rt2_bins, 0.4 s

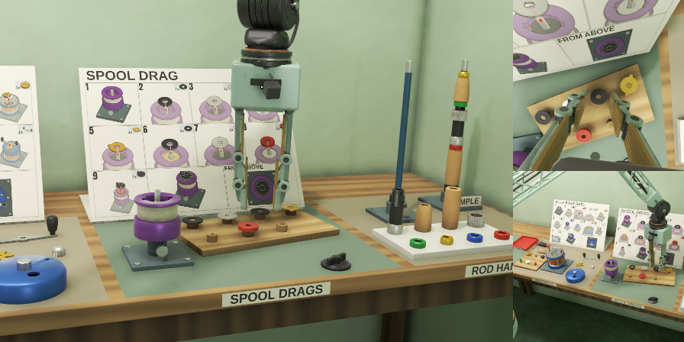R 654 -659 837, 0 0 -100, -36 -93 0, 47. Camera -459 -206 1170, 90 -36 -23, -36 -93 4

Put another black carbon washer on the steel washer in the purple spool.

0 128 128 120 128 128 128 187
